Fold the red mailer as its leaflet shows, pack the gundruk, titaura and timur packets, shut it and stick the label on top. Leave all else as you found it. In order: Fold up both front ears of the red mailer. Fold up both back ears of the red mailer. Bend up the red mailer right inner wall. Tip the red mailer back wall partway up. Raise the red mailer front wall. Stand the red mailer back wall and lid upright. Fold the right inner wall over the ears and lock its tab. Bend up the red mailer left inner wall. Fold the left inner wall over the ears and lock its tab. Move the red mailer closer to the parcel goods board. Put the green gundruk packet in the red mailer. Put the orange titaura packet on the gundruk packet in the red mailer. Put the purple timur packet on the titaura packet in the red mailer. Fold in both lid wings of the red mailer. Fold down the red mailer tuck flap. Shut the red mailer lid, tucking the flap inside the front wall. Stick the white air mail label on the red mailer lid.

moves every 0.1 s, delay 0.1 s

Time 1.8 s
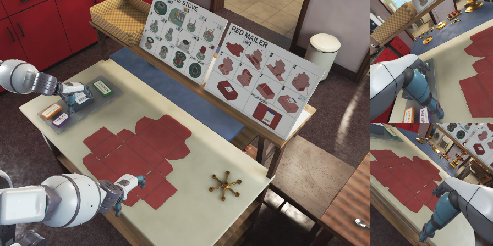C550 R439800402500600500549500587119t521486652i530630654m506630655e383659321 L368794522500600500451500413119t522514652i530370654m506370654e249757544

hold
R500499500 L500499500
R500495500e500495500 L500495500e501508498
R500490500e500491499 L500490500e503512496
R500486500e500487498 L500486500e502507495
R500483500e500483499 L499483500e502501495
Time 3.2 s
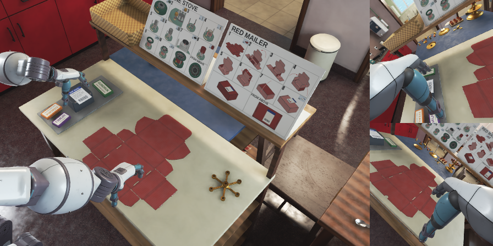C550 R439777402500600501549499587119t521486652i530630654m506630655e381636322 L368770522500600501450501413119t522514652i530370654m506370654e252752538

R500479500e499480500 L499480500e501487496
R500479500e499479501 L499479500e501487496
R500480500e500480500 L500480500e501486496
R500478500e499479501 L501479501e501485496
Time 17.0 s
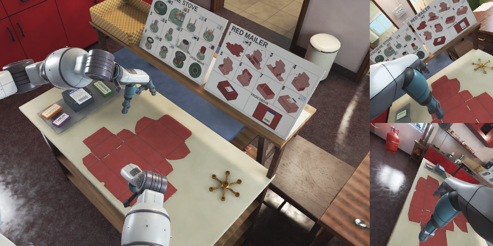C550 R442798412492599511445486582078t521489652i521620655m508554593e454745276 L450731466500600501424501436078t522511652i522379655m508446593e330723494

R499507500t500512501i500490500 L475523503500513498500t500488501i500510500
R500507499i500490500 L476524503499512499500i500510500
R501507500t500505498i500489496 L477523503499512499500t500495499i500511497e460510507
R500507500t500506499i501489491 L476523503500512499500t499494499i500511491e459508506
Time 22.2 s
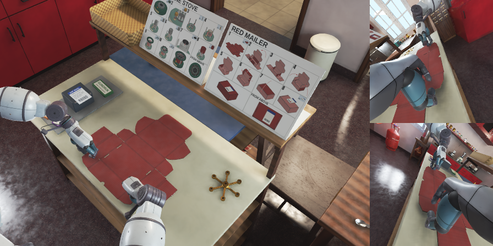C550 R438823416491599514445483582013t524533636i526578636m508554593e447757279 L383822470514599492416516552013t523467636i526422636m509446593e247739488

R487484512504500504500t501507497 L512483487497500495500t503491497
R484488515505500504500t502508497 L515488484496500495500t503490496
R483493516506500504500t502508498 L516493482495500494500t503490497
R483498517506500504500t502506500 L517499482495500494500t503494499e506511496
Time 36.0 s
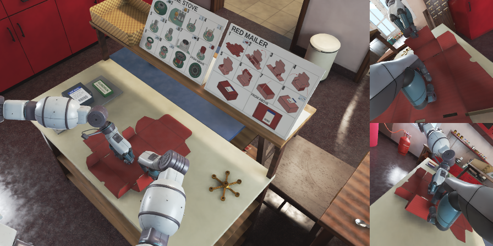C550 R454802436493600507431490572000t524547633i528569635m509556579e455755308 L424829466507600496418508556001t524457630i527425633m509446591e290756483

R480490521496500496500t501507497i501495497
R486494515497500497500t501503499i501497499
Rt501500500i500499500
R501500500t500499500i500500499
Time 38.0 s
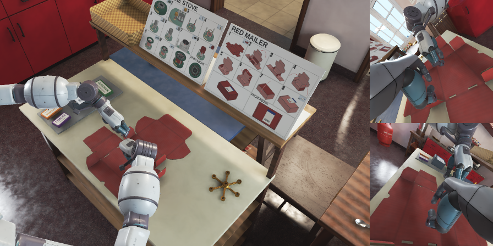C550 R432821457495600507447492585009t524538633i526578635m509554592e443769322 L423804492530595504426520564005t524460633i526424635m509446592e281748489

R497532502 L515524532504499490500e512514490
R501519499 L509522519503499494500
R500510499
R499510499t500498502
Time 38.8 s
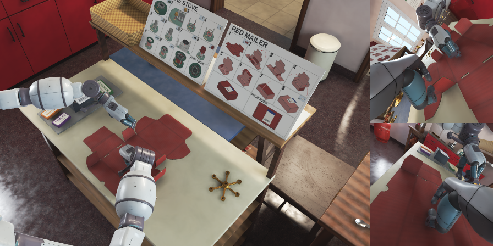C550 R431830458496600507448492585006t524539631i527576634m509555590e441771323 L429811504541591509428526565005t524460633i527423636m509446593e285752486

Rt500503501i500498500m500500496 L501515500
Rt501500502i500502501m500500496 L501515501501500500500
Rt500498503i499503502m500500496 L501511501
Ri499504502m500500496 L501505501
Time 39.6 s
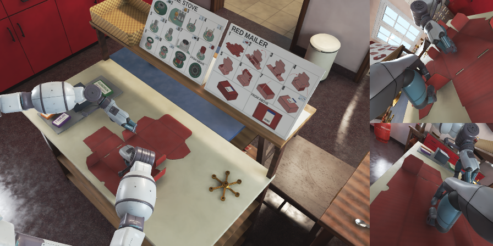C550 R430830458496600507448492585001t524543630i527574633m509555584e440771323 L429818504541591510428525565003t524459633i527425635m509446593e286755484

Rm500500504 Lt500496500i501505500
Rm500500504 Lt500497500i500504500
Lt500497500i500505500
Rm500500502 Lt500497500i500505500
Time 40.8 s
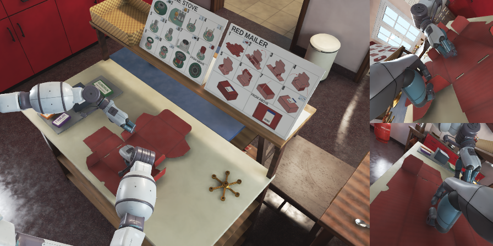C550 R430830459496600507448492585003t524542630i527576633m509554591e440771323 L428815499541591510428525565000t523452633i529434636m509446586e282754485

L484495482t503491496m500500496e479495503
L484498482499501500500
Rt499496503 L484501482i501510493m500500496
L484505481
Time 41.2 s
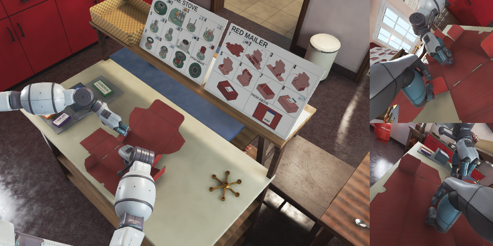C550 R430830459496600507448492585003t526542630i527576633m509554591e440771323 L421813492541591510428525565000t522452632i528433637m509445582e273752485

L484510481
L485514482m500499498
L486518484
L488520486
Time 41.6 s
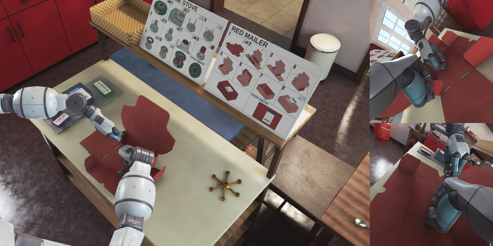C550 R430830458496600507448492585003t526542630i527576633m509554591e440771323 L414816485541590510428526564000t522452632i528433636m509445579e266753483

L499509497
L514494511
L524488521e524496508
L526491523t503492497i502508496
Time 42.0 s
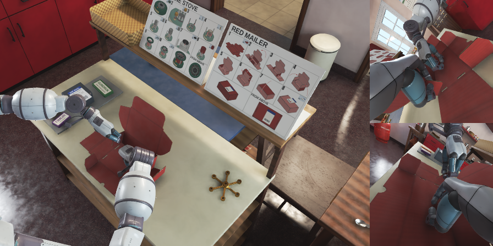C550 R430830459496600507448492585003t526542630i527576633m509554591e440771323 L417814488541591510428526565000t525454634i528434635m509444579e269753484

L519494517t500496498i501503499
R500508499500500500500 L509496507t498499499i500499500
R500508499 L502497502t497500499i499498500
L501497501t498500499
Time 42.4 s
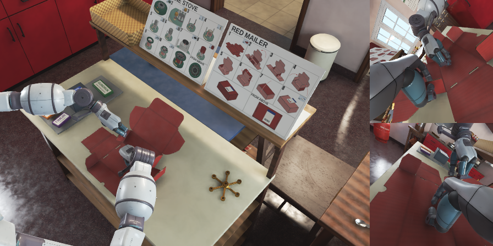C550 R430830459496600507449492585003t526542630i527576633m509554591e440771323 L422812493541591509428526565000t524454634i528433636m509444579e274753485

L501499502t499501499i499499500
L501499501t500500499
L498486498t500503500i499497500
L492469493t500506500i499492500m500501505
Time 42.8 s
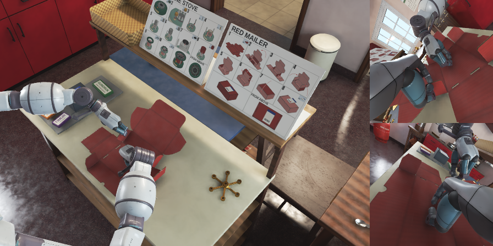C550 R430830459496600507449492585003t526542630i527576633m509554591e440771323 L421807492541591509428526565000t523456633i527430636m509444579e273751486

L479473483t501506500m500500507
L467490471t501503500m500499509e463488501
L461502465t501500500m500500508e458490497
L460504465m500501506e458490495
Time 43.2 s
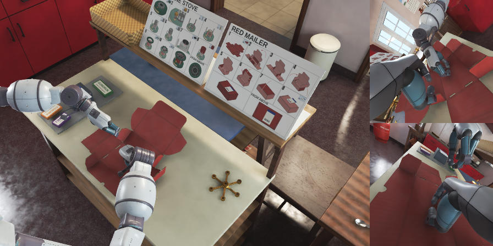C550 R430830459496600507449492585003t526542630i527576633m509554591e440771323 L409802481541591510428525565006t524460633i526424636m509445588e259746487

L460507464m500501504
L462509464
L465517467m500500502
L469526470
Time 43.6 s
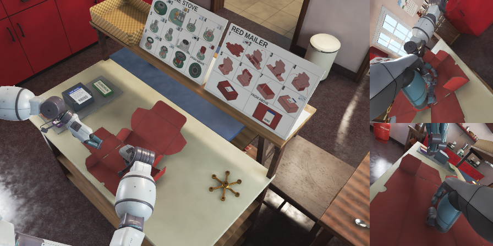C550 R430830459496600507449492585003t525542630i527576633m509554591e440771323 L392806465541591510428526565005t524460633i526424636m509446592e242742483

L480522481
L493510494
hold
hold
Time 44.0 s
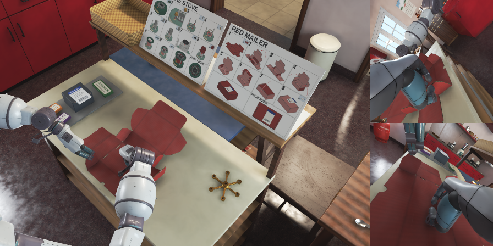C550 R430830459496600507449492585003t525542630i527576633m509554591e440771323 L387812460541591509428526565005t524460633i526424636m509446593e238742481

L499513497500499500500
L497523495500497500500
L498518496t500497500i501504500
Lt500495500i501505500
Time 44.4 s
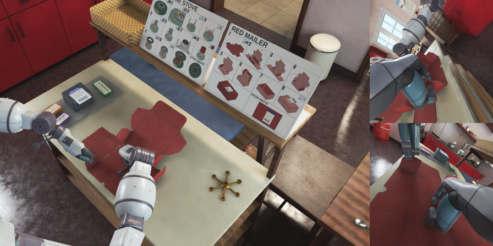C550 R430830459496600507449492585003t525542630i527576633m509554591e440771323 L386818458541591510427526563002t524458633i527426636m509446593e238745478

Li501505500
Lt500496500i500505500
Lt500497500i500505500
Lt500497500i500505500
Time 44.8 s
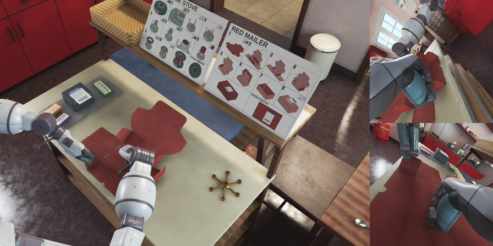C550 R430830459496600507449492585003t525542630i527576633m509554591e440771323 L386818458541591510427526563000t524454633i527431636m509446593e238745478

Lt500496500
Lt500499499i500502499
Lt501496497i501505496m500500497
Lt501493495i502508494m500501496
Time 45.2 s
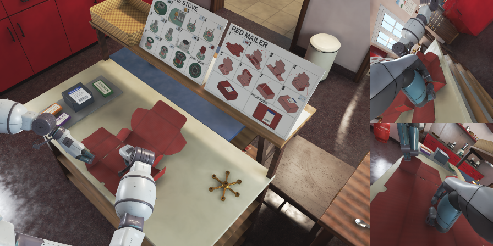C550 R430830459496600507449492585003t525542630i527576633m509554591e440771323 L386818459541591510427526563000t524453633i528434635m509446592e238745478

L505498502t501492495i502509494
L513493505t501492496i502509495m500500496
L518490509m500500496
L519491513m500500496
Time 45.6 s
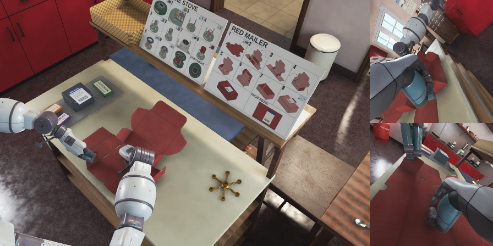C550 R430830459496600507449492585003t525542630i527577633m509554591e440771323 L390815460541591510427526563000t525453633i528434635m509446587e241746479

L518492516t500491496i501508496m500500496
L518495518
L519499518m500500496
L519503518
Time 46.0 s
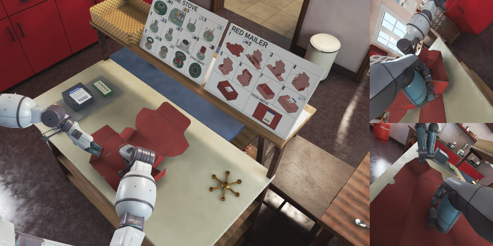C550 R431830459496600507449492585004t523541630i527577634m509554591e440771324 L397813467541591510427526563000t524453632i528434635m509446583e247747481

L518508518m500499497
L518513518
L516517517e517508501
L515520515t503491497m500499498
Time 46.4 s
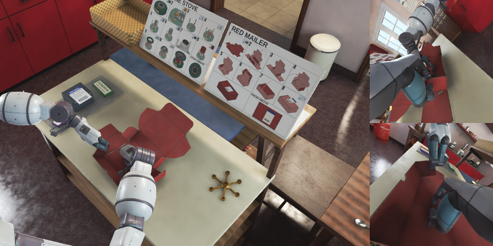C550 R431830459496600507448492585004t523541630i527577634m509554591e440771324 L404816475541591510427526563000t523452632i528434635m509445580e254750482

L511518511
L505512504
hold
hold
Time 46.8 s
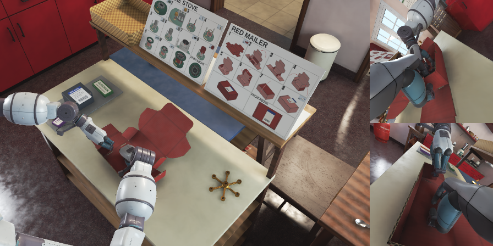C550 R431830459496600507448492585004t523541630i527577634m509554591e440771324 L407819478541591510427526563000t523452632i528434635m509444578e258752482

R501501501
L500506500
hold
hold
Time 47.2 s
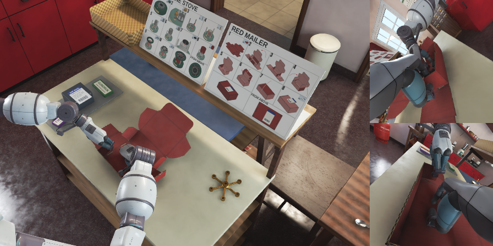C550 R431830459496600507448492585006t524540631i526578635m509554591e441771324 L407819478541591510427526563000t523452632i528434635m509444578e258752482

R500500500
hold
hold
Rt500499501
hold
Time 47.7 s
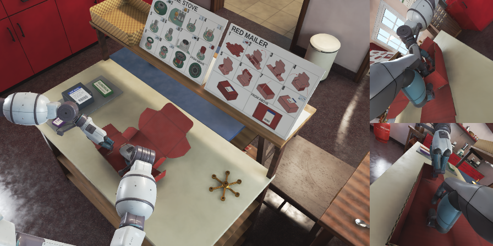C550 R431830459496600507448492585007t524539633i526578635m509554591e441771324 L407819478541591511427526563000t523452632i528434635m509444578e258752482

hold
Rt500498500i500501500m500500501 Lt504492497i502509495
Rt500497500i500503500m500500502
Rt500496501
R500502500
Rt500497501
R501498500500503500500t500497501
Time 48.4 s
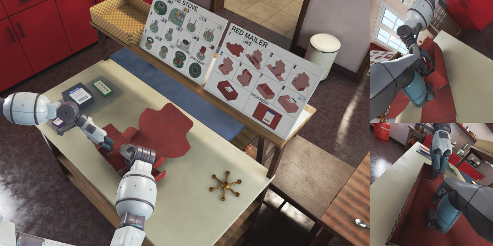C550 R431830459496600507448492585011t524537632i526581635m509554593e441771324 L407819478541591511427526563000t523452632i529434635m509444578e258752482

R502492499500508501500t500497501
R502484500500511501500
R503478502500512500500t501500500
R500476501499513500500t500501500
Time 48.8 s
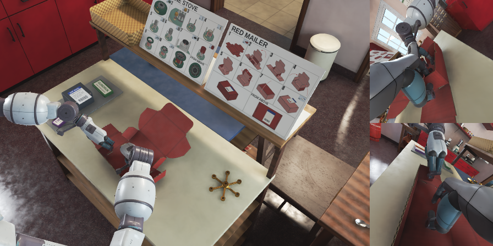C550 R432823460496600508461492592014t524534633i526581635m509554593e441771321 L407819478541591511427526563000t523452632i529434635m509444578e258752482

R495478499498516500500t500503499i500498499m500500499
R491479497497518499500t500502500i500499500m499500500
R489479497496519499500t500501499i500499500m500500499
R489481497497519500500t500504499i500497499m500500497
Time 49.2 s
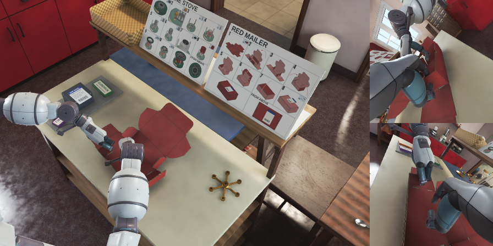C550 R429814459498600505483495598011t524536633i526580635m508554593e438773319 L407819478541591511427526563000t523452632i529434635m509444578e258752482

R489486497498519501500t501507498i501493498m500499496
R489490497499519502500t500499501i500500501m500500501
R489493497499518503500t500498501
R489496497500518504500
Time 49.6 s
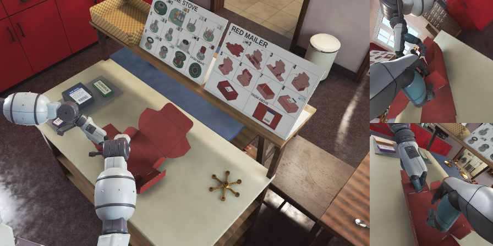C550 R425808457497600503512497599006t525539632i527577634m508554591e430779318 L407819478541591511427526563000t523452632i529434635m509444578e258752482

R488498497501518504500 Lt505492497
R488500496501518504500
R488501496501518505500
R488502496502518505500
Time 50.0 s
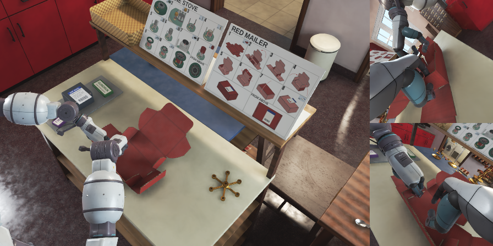C550 R419807455490599507542498591010t524537633i526579635m508554592e418786318 L407819478541591511427526563000t524452632i529434635m509444578e258752482

R488504496502518504500
R488503497502518504500
R488503497502518505500
R490503497501513504500
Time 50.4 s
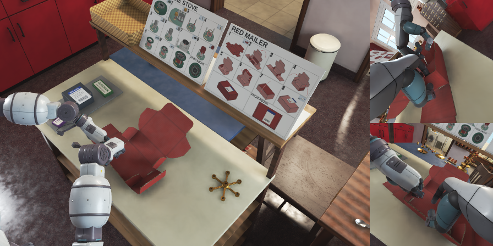C550 R414807454486598513563499578010t524537633i526579635m508554592e404792317 L407819478541591511427526563000t524452632i529434635m509444578e258752482

R495502499500506501500
hold
hold
hold
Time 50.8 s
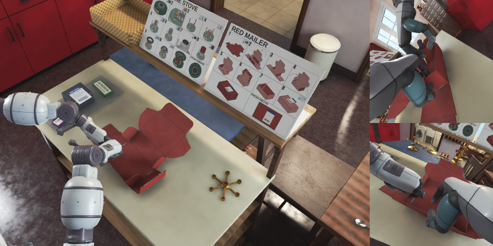C550 R412808453485598515570500572010t524537633i526579635m508554592e400794317 L407819478541591511427526563000t524452632i529434635m509444578e258752482

hold
hold
R499502499
hold
hold
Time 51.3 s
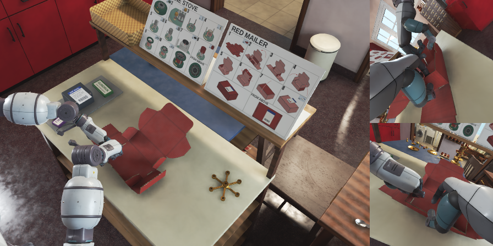C550 R412808453485598515570500572010t524537633i526579635m508554592e400794317 L407819478541591511427526563000t524452632i529434635m509444578e258752482

hold
R494500498
R490501495t500502500i500498500
R492509496
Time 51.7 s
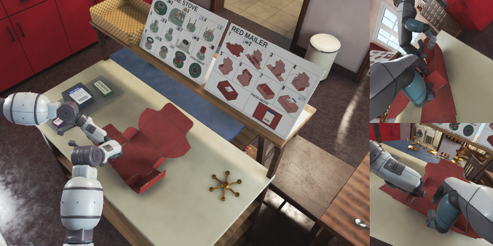C550 R410808452485598515570500572010t524537633i526579635m508554592e399794316 L407819478541591511427526563000t524452632i529434635m509444578e258752482

R497516498t500506498i501495498m500500498
R500520500t499502500i500498500m500500501
R501519501t500503499i500496499m500500499
R503514503t500498501i500500501m500500501
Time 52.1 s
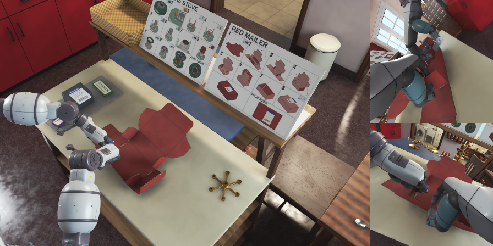C550 R409815452485598515570500572004t524541632i527576635m508554592e397795313 L407819478541591511427526563000t524452632i529434635m509444578e258752482

R505508504t500501501i500498501
R504503503t500501500i500498499
Rt501508497i502492496m500500497
Rt500501500i500499500m500500501
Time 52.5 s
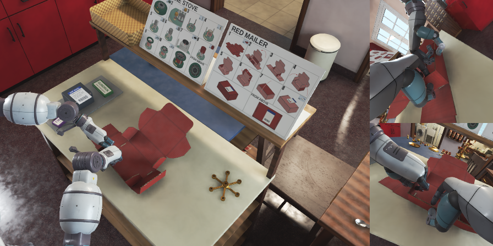C550 R411818453485598515570500572000t524542633i527572634m509554592e397795314 L407819478541591511427526563000t524452632i529434635m509444578e258752482

Rt500503499i500498500m500500499
R500500501t500505498i500496499m500500497
Rt501511495i502490495
Ri502491495m500500496
